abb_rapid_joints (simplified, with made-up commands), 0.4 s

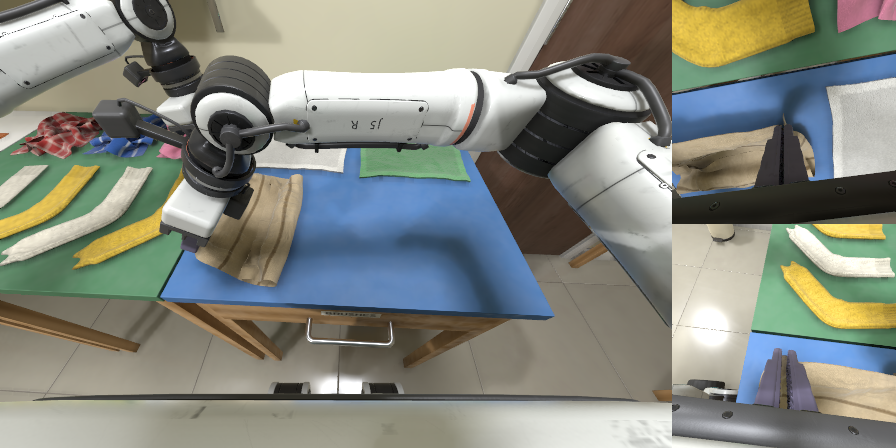R joints 95 -1 -86 94 -91 59 11, 354 231 872, 3 56 -82, 100 -7 -1, 8. L joints 97 39 -87 77 101 -93 125, 544 213 861, -1 -16 -99, 100 -8 1, 2. Torso joints 216. Base. Head 0 52. Camera 145 0 1179, 62 0 -78, 0 -100 0
T_ROB_R: MoveAbsJ [94.7,-1.2,-86.4,94.3,-90.6,59.1,11.3], v10, fine, tool0;
T_ROB_R: g_MoveTo 8.2;
T_ROB_L: MoveAbsJ [96.5,39.3,-86.5,77.1,100.8,-93.1,124.5], v10, fine, tool0;
T_ROB_L: g_MoveTo 1.8;
Set_torso [216.2];
Set_base [0.0,0.0,0.0];
Set_head [0.1,51.6];

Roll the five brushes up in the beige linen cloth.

T_ROB_R: MoveAbsJ [94.9,6.3,-83.3,102.0,-90.3,57.7,12.0], v150, fine, tool0;
T_ROB_R: g_MoveTo 6.4;
T_ROB_L: MoveAbsJ [100.0,33.5,-87.2,75.8,99.5,-97.6,129.1], v100, fine, tool0;
T_ROB_L: g_MoveTo 1.2;
Set_head [0.2,51.6];
